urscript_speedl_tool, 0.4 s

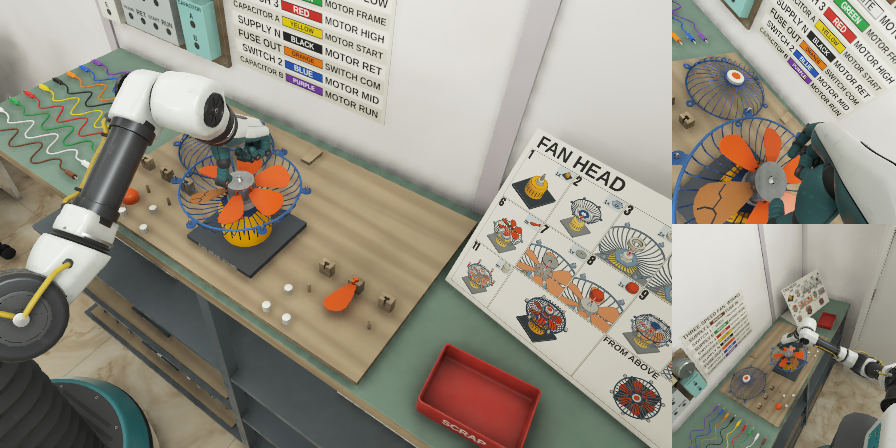R -156 562 658, 0 100 0, 36 0 93, 33, tips 15 14 110, 15 80 110, 6 44 75, -10 40 66, -22 40 60. Base. Camera 731, 1 72 69, 100 -1 0

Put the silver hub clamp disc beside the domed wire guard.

speedl(in_tool([0.000, -0.001, 0.061, 0.00, 0.00, 0.00]), a=5)
rq_move(166)
set_thumb([0.000, 0.000, 0.000])
set_index([0.000, 0.000, 0.000])
set_middle([0.000, 0.000, 0.000])
set_ring([0.000, 0.000, 0.000])
set_little([0.000, 0.000, 0.000])
set_base([0.000, 0.000, 0.000])
